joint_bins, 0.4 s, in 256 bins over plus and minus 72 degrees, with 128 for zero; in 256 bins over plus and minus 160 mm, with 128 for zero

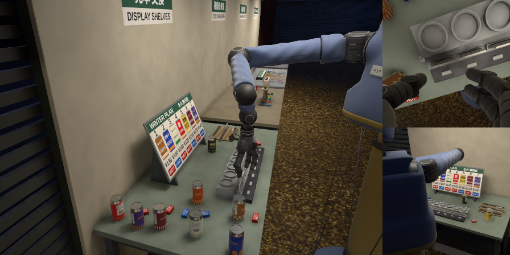R joints 82 40 -99 108 -80 -9 -51, 688 -190 148, -2 -1 -100, -88 -48 2, 64, tips 0 -44 177, 15 42 178, -15 42 178. Torso joints 905. Base. Camera 1285 725 797, -32 -87 -38, -94 35 -1

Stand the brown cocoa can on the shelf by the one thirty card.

142 107 108 110 144 140 107 107 128 128 128 128 128 128 128 128 128 130 128 128 128
